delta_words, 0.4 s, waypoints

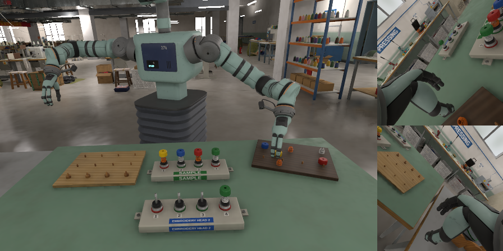R -590 254 960, -1 100 0, -8 0 -100, 50, tips 12 8 105, 20 71 106, 5 70 106. L 275 372 673, -1 100 0, 35 0 94, 43, tips 13 -11 105, 20 -67 105, 5 -67 105. Base. Camera 457, -1 37 93, 100 3 0

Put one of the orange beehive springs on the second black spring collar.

R right 0 tipaway 0 open 1t500500500i501500500m500500500 L right 30 down 32 away 29 ccw 6 open 1t500500500i500499500m500500501 B500500501
